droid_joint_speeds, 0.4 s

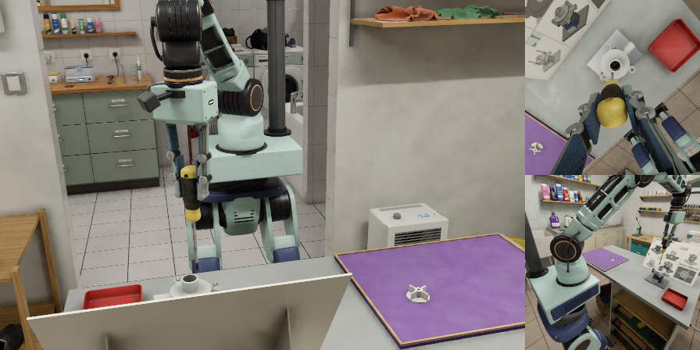R joints 39 40 36 66 -22 81 27, 584 -190 311, 0 0 -100, -54 -84 0, 30. Torso joints 399. Base. Camera 1452 -251 636, -92 20 -34, 22 97 -2

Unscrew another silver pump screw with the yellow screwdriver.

[-0.15, -0.06, -0.37, -0.02, 0.24, -0.04, 1.69, 1.00, 0.001, 0.000, 0.000, 0.000]
